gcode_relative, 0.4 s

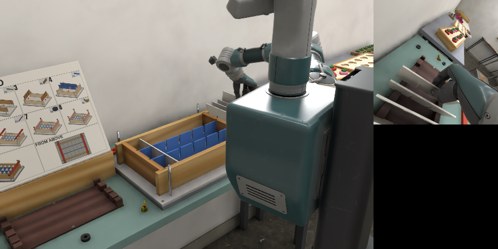R 532 -597 67, 0 2 -100, -18 -98 -2, 0, tips 15 38 124, 21 52 124, 5 54 125, -10 40 66, -21 39 59. Base. Camera -253 630 660, 60 -67 -43, -76 -65 -3

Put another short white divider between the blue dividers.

G91 G1 X-1.4 Y21.0 Z61.2
M100 (thumb) -1.0 -6.0 3.4
M100 (index) 0.2 8.3 5.0
M100 (middle) -1.0 1.4 1.9
